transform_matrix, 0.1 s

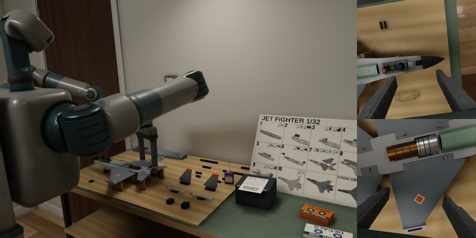R 585 37 865, 0 1 -100, 36 93 0, 107. L 514 275 926, 0 0 -100, 1 100 0, 79. Base. Camera -350 -816 1315, 80 57 -20, 57 -82 -6
right matrix: -0.934 0.357 -0.005 0.585 0.357 0.934 0.007 0.037 0.007 0.005 -1.000 0.865; gripper: 0.107
left matrix: -1.000 0.012 -0.002 0.514 0.012 1.000 -0.001 0.275 0.002 -0.001 -1.000 0.926; gripper: 0.079
base: 0.000 0.000 0.000

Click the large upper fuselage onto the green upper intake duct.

right matrix: -0.934 0.357 -0.006 0.585 0.357 0.934 0.005 0.037 0.007 0.002 -1.000 0.865
left matrix: -1.000 0.016 0.001 0.515 0.016 1.000 -0.001 0.275 -0.001 -0.001 -1.000 0.926
